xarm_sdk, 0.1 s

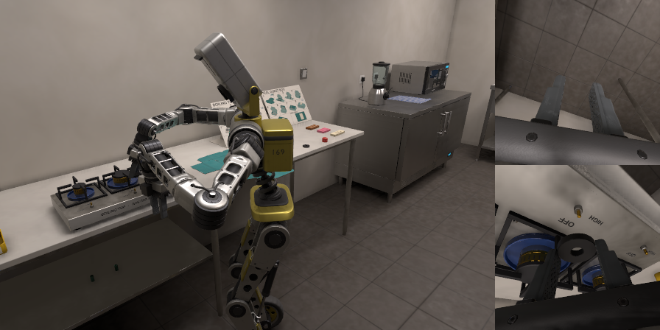R 526 -62 152, 40 -2 -92, 3 100 0, 42. L 332 300 163, 0 0 -100, -77 63 0, 30. Base. Camera 48 1255 702, 0 -93 -37, -100 1 -3
right.set_servo_cartesian([526.0, -62.4, 151.6, -179.8, 23.7, 178.3])
right.set_gripper_position(328)
left.set_servo_cartesian([331.6, 300.3, 163.0, -180.0, 0.1, -129.2])
left.set_gripper_position(232)
base.move(0.0, 0.0, 0.0)

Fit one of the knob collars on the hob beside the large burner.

right.set_servo_cartesian([529.1, -54.3, 144.9, -179.9, 23.7, 179.3])
right.set_gripper_position(250)
left.set_servo_cartesian([331.5, 300.2, 163.1, -180.0, 0.0, -129.2])
